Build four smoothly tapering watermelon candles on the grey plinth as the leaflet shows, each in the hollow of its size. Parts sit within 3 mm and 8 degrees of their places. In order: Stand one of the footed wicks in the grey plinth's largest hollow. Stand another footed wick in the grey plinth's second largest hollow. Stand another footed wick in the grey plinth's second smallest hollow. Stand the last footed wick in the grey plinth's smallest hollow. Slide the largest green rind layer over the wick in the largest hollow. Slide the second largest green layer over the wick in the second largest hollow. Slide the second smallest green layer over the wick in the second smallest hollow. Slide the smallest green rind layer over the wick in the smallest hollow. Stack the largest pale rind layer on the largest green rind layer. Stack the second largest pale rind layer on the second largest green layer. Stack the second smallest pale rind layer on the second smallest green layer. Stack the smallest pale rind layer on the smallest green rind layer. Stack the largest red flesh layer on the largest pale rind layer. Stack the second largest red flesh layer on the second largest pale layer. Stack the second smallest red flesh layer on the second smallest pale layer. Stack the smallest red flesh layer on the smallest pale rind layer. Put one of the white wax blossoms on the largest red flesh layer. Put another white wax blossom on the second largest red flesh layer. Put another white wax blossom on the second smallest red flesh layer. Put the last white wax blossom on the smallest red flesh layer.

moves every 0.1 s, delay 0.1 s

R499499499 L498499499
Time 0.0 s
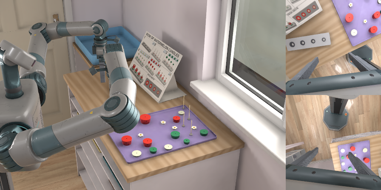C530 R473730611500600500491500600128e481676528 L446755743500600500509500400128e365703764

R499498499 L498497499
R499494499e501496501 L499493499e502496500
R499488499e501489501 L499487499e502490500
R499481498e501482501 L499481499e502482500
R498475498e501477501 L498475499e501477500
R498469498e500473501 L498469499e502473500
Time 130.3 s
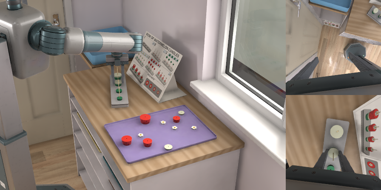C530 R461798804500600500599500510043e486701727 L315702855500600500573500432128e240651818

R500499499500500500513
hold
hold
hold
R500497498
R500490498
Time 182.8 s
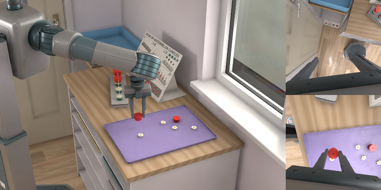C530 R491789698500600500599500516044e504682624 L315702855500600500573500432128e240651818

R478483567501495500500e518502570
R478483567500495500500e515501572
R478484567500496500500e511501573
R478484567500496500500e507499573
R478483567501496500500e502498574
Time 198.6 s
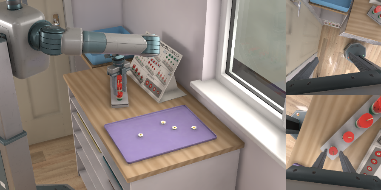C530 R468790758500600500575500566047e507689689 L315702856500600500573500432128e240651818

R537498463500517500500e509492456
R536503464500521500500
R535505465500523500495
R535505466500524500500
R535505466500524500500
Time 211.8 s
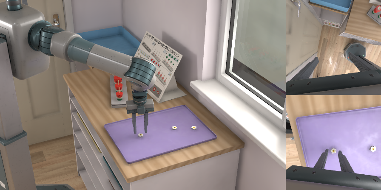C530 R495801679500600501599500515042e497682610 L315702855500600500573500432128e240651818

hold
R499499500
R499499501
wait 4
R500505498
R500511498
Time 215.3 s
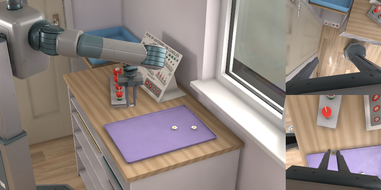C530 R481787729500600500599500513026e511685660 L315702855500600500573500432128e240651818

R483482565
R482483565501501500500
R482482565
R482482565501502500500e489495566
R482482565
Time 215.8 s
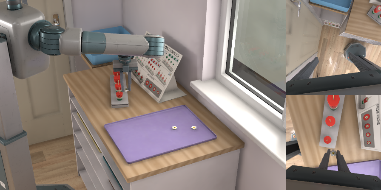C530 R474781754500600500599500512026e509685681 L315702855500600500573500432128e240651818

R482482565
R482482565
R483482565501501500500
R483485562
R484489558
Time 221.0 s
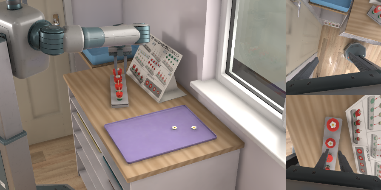C530 R468779794500600501600500509039e496687717 L315702855500600500573500432128e240651818

R540509439
R540510439
R540510439e517497442
R541511439
R541511439
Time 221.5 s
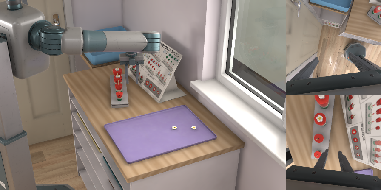C530 R487783767500600501600500509042e508686687 L315702855500600500573500432128e240651818

R541510439
R540510438
R540511438
R540511438e500498447
R541511439500501500500e498496450
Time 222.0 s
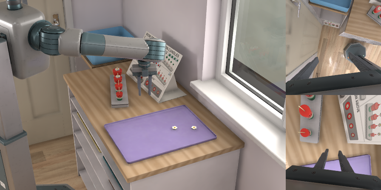C530 R504788743500600501600500509042e511686662 L315702855500600500573500432128e240651818

R541510440
R541510440
R540510439
R540510439
R540511439
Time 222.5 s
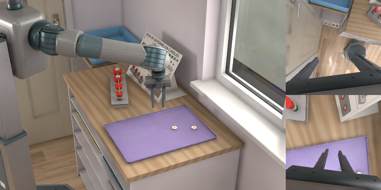C530 R520792721500600501600500508042e509685645 L315702855500600500573500432128e240651818

R539510441
R534511448
R527511458e495499483
R519511471
R512510482
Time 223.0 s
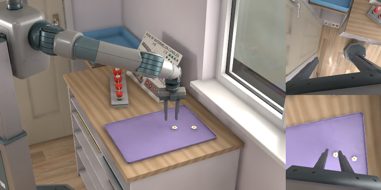C530 R536797697499600501600501508042e506685631 L315702855500600500573500432128e240651818

R506508491
R502507496
R500504498
hold
hold
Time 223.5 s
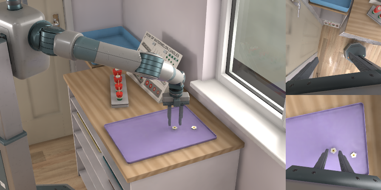C530 R539800694500600501600500508042e506685631 L315702855500600500573500432128e240651818

R499500499
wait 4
R499499500
hold
hold
R499505500
R500511500
R499515500
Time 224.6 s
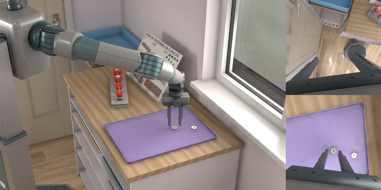C530 R538801694500600501600500508042e506686631 L315702855500600500573500432128e240651818

R500514500
R499510500
R500507499
R499504499
hold
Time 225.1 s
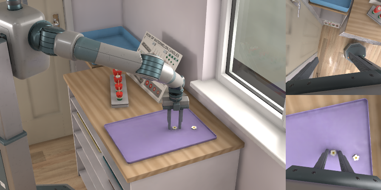C530 R538807694500600501600500508042e506689633 L315702855500600500573500432128e240651818

hold
R500499499500500500477
hold
hold
hold
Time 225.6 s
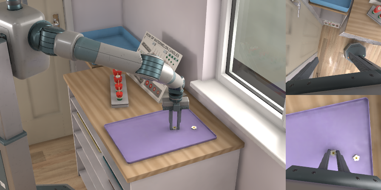C530 R539807694500600501600500508026e506689634 L315702855500600500573500432128e240651818

R499497500
R498490500500500500493
R496482503
R487475513500501500500
R476473526500502500500
R465476539500505500500
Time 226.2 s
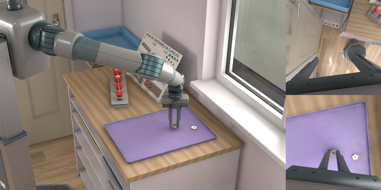C530 R537803695500600501600500508026e506687632 L315702855500600500573500432128e240651818

R459479546500508500500e507496522
R456482550500511500500e508497528
R455482550500513501500e509497534
R455483550500513501500
R455483550500513501500
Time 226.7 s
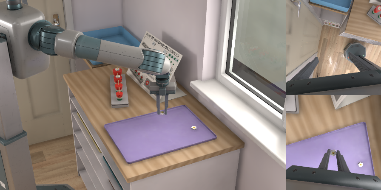C530 R521794714500600501600500496026e508685640 L315702855500600500573500432128e240651818

R455483550500513500500
R454483550500513500500
R454484550500513500500e505500548
R455483550500513500500 Le500498500
R456483550500513501500
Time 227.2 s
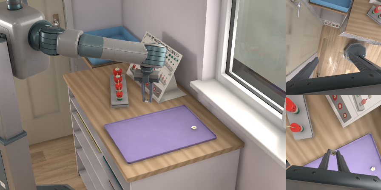C530 R500787736500600500597500475026e511685661 L315702855500600500573500432128e240651818

R455483550500513501500
R455484550501513501500
R455484549501513500500
R455483549501512500500
R455483549500511500500
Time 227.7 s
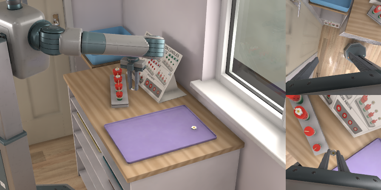C530 R484781755500600500591500459026e510686679 L315702855500600500573500432128e240650818

R457484548500508500500
R460485544500505500500e484496557
R467490536e486496545
R475495527e487499536
R484501517
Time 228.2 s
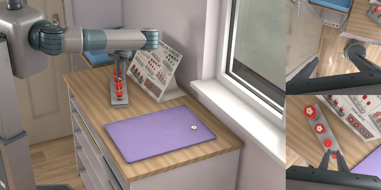C530 R465774776500600500586500449026e503685704 L315702855500600500573500432128e240651818

R490504510
R496505504
R498504501
hold
hold
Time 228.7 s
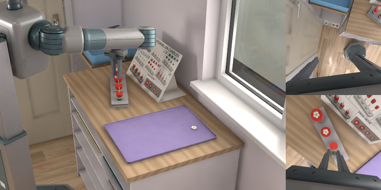C530 R462776780500600500586500449026e501687707 L315702855500600500573500432128e240650818

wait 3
R500500498
hold
R500499497
hold
R500499498
hold
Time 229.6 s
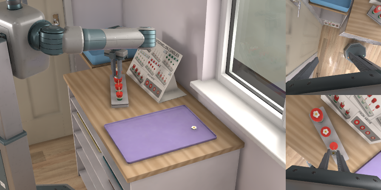C530 R462776779500600500586500449026e501687707 L315702855500600500573500432128e240651818

hold
R503503503
R505507506500501500500
R506512507
R504516505
R502520502
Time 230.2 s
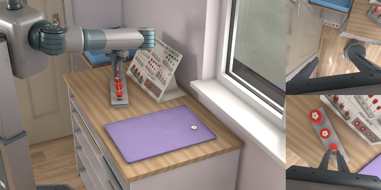C530 R463780782500600500586500449026e500689709 L315702855500600500573500432128e240651818

R501523500
R500522499
R500520498
R500514498
R500509499
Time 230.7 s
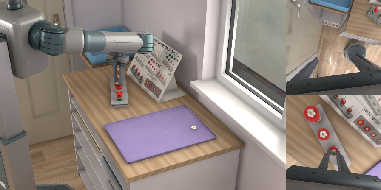C530 R463788782500600500586500449026e499694709 L315702855500600500573500432128e240651818

R500505499
hold
hold
hold
R500499498500500500513
hold
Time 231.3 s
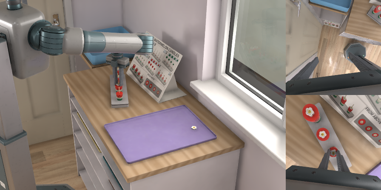C530 R463790782500600500586500449026e499695709 L315702855500600500573500432128e240651818

hold
R500499499
R500494499
R500485499
R506474493
R517465483500498500500
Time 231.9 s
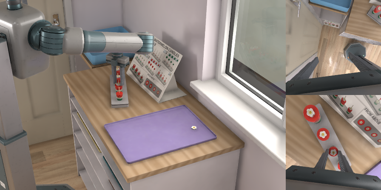C530 R463786782500600500586500449039e499693709 L315702855500600500573500432128e240651818

R530468470500496500500
R542480460500494500500e520481454
R549495453500492500503e518489449
R553504451500490500500e516492445
R553509450500488500500e513495445
